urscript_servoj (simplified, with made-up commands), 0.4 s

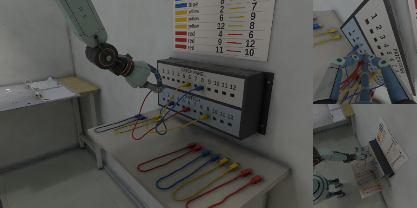R joints -13 25 121 14 -32 52, 602 109 202, 84 7 -53, 33 -85 41, 6, tips 0 -14 145, 4 1 145, -13 7 145. Torso joints 284. Base. Camera 126 -531 414, 55 76 -34, 80 -59 -3
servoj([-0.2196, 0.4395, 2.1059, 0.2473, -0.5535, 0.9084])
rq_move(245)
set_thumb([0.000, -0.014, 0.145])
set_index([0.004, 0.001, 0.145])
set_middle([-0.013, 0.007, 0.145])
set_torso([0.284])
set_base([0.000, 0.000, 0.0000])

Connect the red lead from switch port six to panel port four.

servoj([-0.2246, 0.4641, 1.9860, 0.4785, -0.4935, 0.7621])
rq_move(255)
set_thumb([-0.001, -0.008, 0.141])
set_index([0.004, 0.000, 0.144])
set_middle([-0.006, 0.000, 0.141])
set_base([0.000, 0.000, 0.0001])
